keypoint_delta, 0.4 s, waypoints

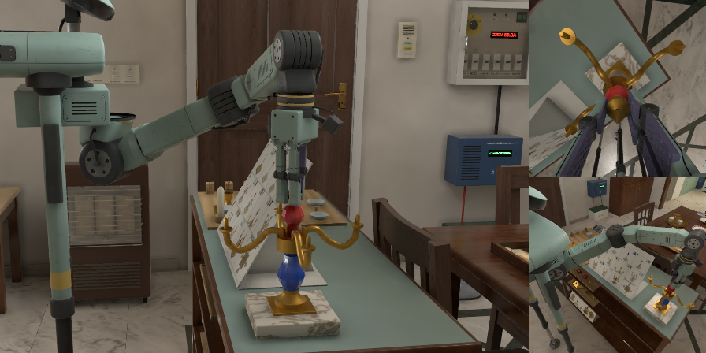R 56 270 1145, 0 100 0, -50 0 -87, 28. Base. Camera 515, 0 21 98, 100 -2 0

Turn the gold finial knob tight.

R500500500515500467485500533 B500500500
